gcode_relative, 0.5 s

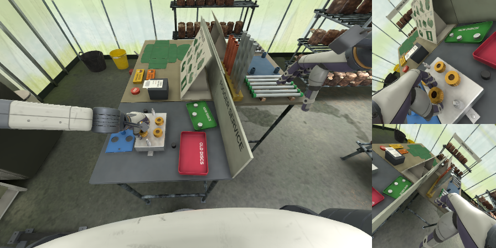R 398 -344 312, 0 0 -100, 100 0 0, 96, tips 15 -12 123, 21 106 124, 4 106 125, -13 107 122, -28 104 102. L 481 151 66, -1 1 -100, -95 30 1, 45, tips 15 -17 124, 24 -77 125, 6 -77 125, -10 -40 64, -22 -39 57. Base. Head -6 52. Camera 124 -7 557, 61 -6 -79, -10 -99 0

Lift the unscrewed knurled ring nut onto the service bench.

T2 G91 G1 X-0.6 Y0.2 Z0.2 A-0.1 B-0.2 C-27.5 S45.1
T2 M100 (ring) 0.0 0.0 1.0
T2 M100 (little) 0.2 0.1 2.4
